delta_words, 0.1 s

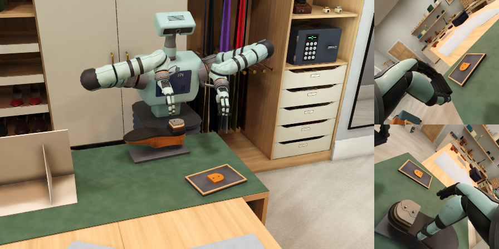R -62 577 1402, 6 100 2, 25 0 -97, 81, tips 13 -10 103, 18 89 104, 3 90 105. L 158 602 1406, 1 94 -34, -21 33 92, 44, tips 13 -12 105, 16 -69 105, 4 -69 105. Base. Camera 785, 1 42 91, 100 -2 0

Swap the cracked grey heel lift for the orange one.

R right 16 down 13 away 5 tipnear 1 ccw 6 tipleft 2t500500500m500500500 L right 0 close 15t504461486i500527493m501515497 B500500500
